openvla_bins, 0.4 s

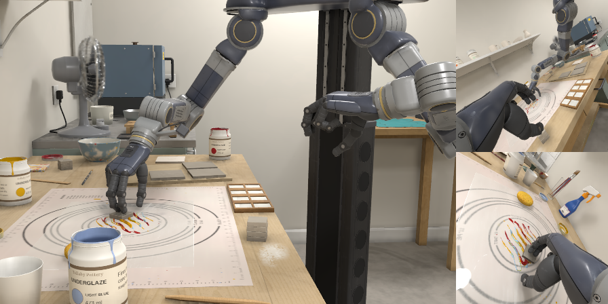R -225 120 1186, -2 99 14, -51 11 -85, 47, tips 15 16 124, 24 78 125, 6 78 125, -10 40 66, -22 39 59. L 186 -25 995, -40 74 54, 72 62 -32, 50, tips 15 -14 125, 24 -79 125, 6 -79 125, -10 -40 66, -21 -39 59. Base. Camera 1206, 0 -99 -17

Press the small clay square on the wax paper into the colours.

128 129 128 128 128 128 126 128 128 128 128 128 128 128 128 128 128 128 128 128 128 128 128 128 128 128 128 128 131 128 128 128 128 128 128 128 128 128 128 128 128 128 128 128 128 128 128
